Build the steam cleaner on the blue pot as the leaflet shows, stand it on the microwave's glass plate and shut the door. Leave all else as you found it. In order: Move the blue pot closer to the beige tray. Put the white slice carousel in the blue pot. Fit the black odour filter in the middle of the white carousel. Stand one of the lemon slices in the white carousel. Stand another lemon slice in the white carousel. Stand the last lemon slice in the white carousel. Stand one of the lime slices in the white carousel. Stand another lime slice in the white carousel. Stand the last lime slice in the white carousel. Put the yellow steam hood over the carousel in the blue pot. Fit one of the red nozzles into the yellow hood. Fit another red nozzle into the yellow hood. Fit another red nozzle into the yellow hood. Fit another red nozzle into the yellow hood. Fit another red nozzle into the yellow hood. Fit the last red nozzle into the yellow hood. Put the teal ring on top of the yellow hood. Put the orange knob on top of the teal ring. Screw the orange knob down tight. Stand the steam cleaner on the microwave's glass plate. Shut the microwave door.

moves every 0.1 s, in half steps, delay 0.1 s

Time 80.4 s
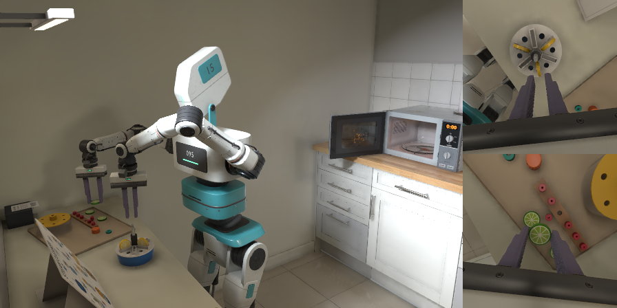C515 R337669665504600491400503494043e378604733 L400650587496600501402497482020e464555556

R553458406473474490500 L487466494508532524500
R553458403472472489500 L484474495509538530500
R553460406472472489500e482480479 L484478492510540533500e526506467
R552460408472474489500 L485478493510540533500e546522439
R552456408470474491500 L487474494510538533500
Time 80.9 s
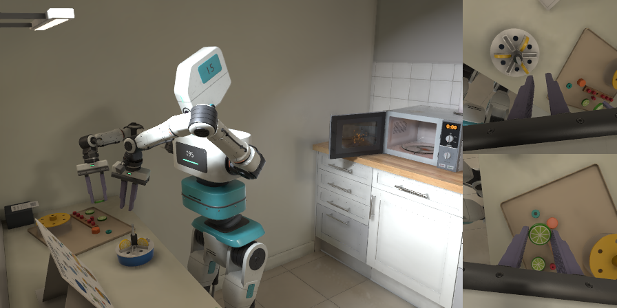C515 R351657639519593469406508467043e373600728 L396642585473595514405471514023e477553545

R555458407472472489500 L488476492511538531500
R554458409472472489500 L487476494509540530500
R553458410472474489500 L488476497509540530500
R553458410473476490500e476480456 L488474497511540531500
R552462415475478491500e476480452 L489476495511538531500
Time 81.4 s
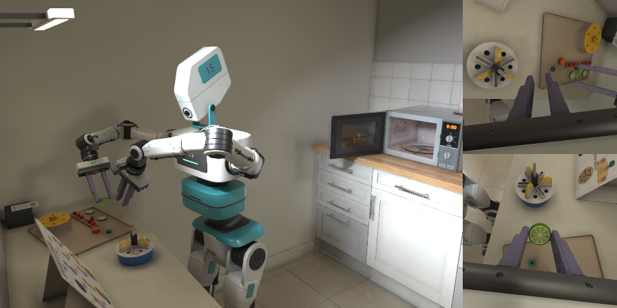C515 R367645614538580453418505442043e367595718 L393635584456582537430443542023e488566527

R552470422480482494500e480484454 L492480495507532526500
R551480431486488496500 L495484497504524519500
R551488440491494496500 L498490499503512509500
R546496446 L498498499502504504500
R538498460498500499500
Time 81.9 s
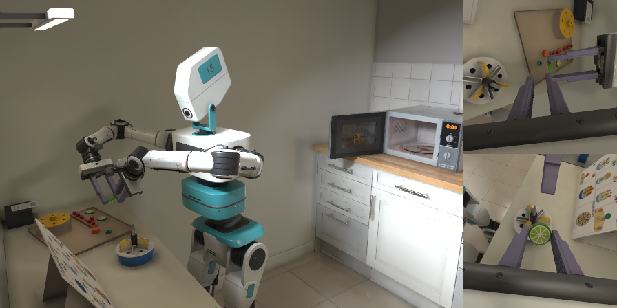C515 R381639594548571448427500432043e361591704 L391630583452571552452429552023e493580519

R526500471
R514500485
hold
hold
hold
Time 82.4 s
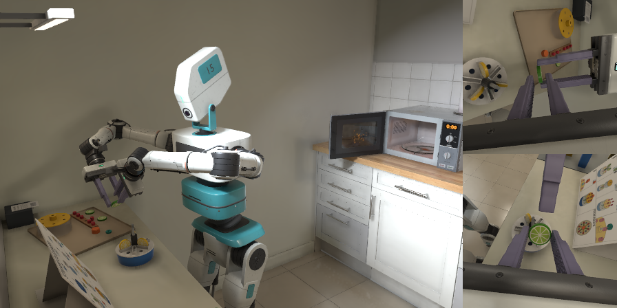C515 R386639589548571448427500432043e360589699 L391631583452571552452429552023e493580519

hold
hold
L502500501
L501500503
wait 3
L494508506
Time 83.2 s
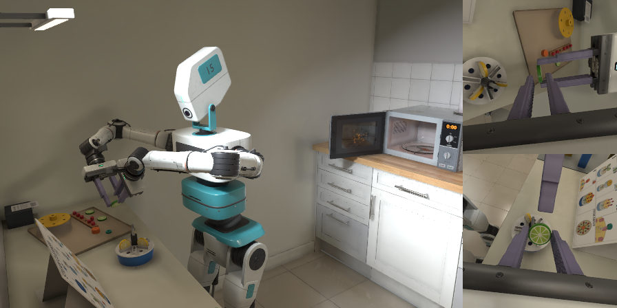C515 R386639589548571448426500432043e360589699 L391631583452571552452429552023e493580519

L486520515
L482528521
L479532522
L481528519
L486520515500500500497
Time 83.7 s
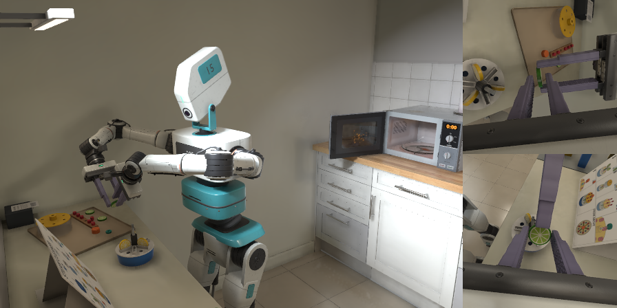C515 R386639589548571448426500432043e360589699 L388636587452571552452429552023e488582520

L493512507500500500496
L498504503
hold
L500500500500500500497
hold
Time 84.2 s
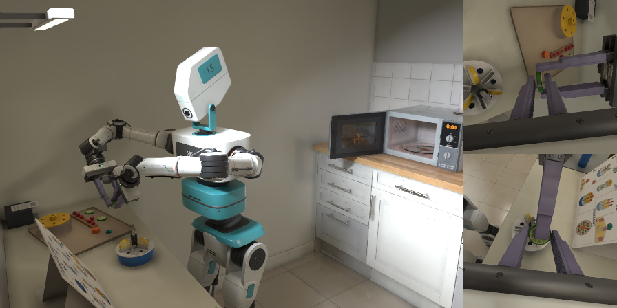C515 R386639589548571448426500432043e360589699 L386639589452571552452429552019e485582521

L500500500500500500497
hold
L500500500500500500497
hold
L500500500500500500497
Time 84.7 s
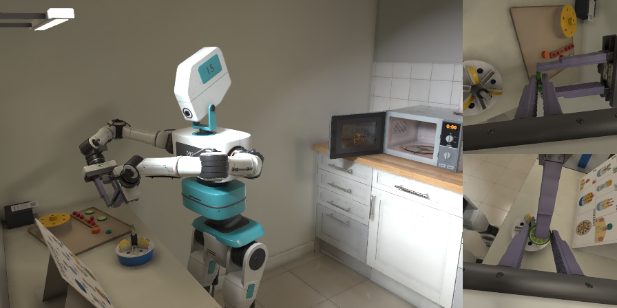C515 R386639589548571448426500432043e360589699 L386639589452571552452429552010e485582521

hold
R500500500500500500514
hold
hold
hold
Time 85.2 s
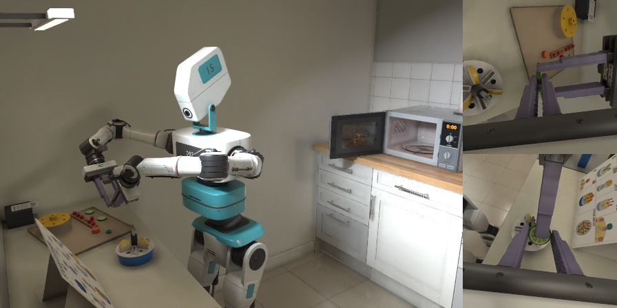C515 R386639589548571448426500432050e360589699 L386639589452571552452429552008e485582521

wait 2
R499498502 L501498498
R492488509 L507490493
R480476520 L514480485498498499500
R469470537504504500500e511492531 L520480477497490493500
R461474553509510501497e516490541 L523486472497482486500
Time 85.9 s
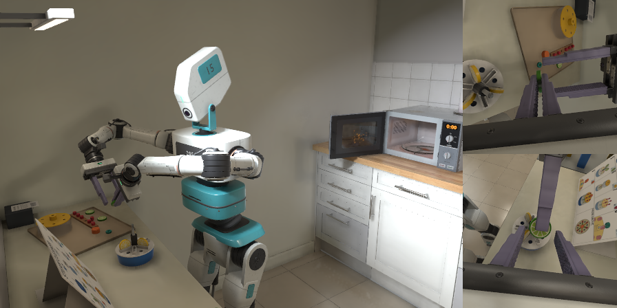C515 R384636591548571448426500432058e360589701 L387637588452571552452430552008e487581520

R453498570517520504500 L523498472493472477500
R450528582526530505500 L520510472491464470500
R449542586529534507500 L519516474490462467500
R448548588531536508500 L520516472490462467500
R448548588533538507500 L523516472489460469500
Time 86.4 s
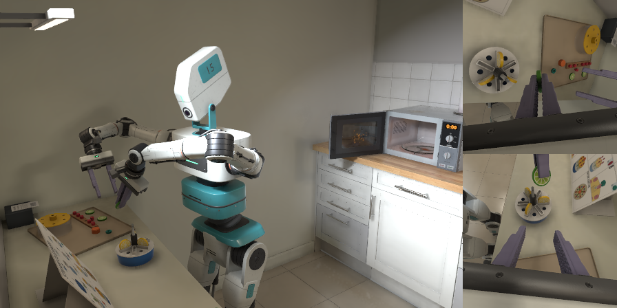C515 R371639611534581452413507451055e366591716 L393637580458584534425446538008e489567526

R449546591533538507500 L522516474489460469500
R449546591532536506500 L522516474490460467500
R449546591532536506500 L523514475490460467500
R451546592532538506500 L525514476489462469500
R452544593531538508500 L525516476491462470500
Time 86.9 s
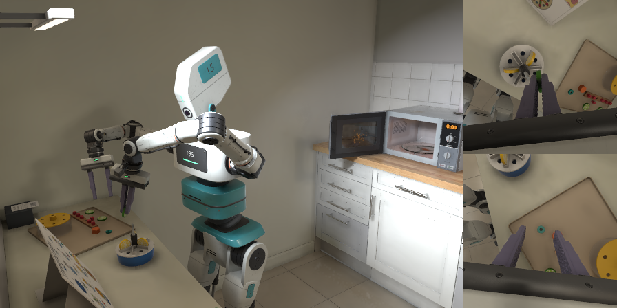C515 R356651636514594470401511488055e372597726 L400641572477597512403476508008e482556537

R452544593531536508500 L521524478491466473500
R454546587531534508500 L517532485492474478500
R461552572527528506500 L512546489495482485500
R472560555519522503500 L508558491497488491500e471516512
R484572532512514503500 L505570496499494494500e471522508
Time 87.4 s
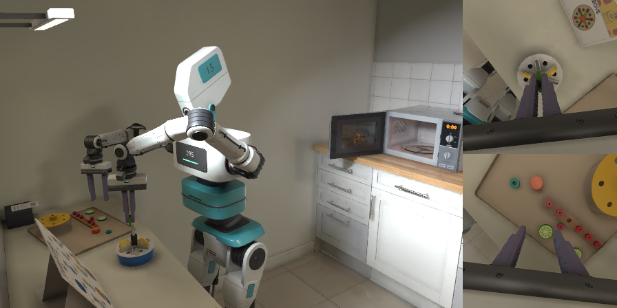C515 R344665660502600494403503523055e376602731 L405649567497600501402498481008e474556544

R493578515 L502574501
R498564503 L500566500
R499546502 L500550500
R500524500 L500526500
hold
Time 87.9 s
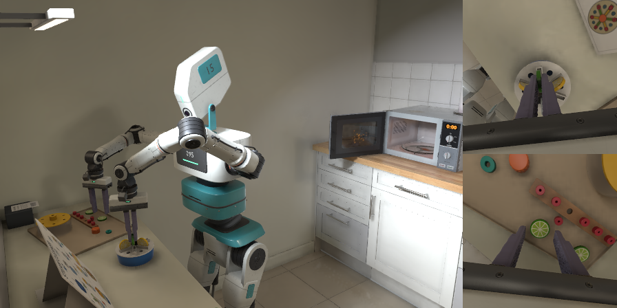C515 R341682664500600500404500529055e376603730 L406667567500600500402500478008e467562544

hold
hold
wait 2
L500498500500498500500
hold
hold
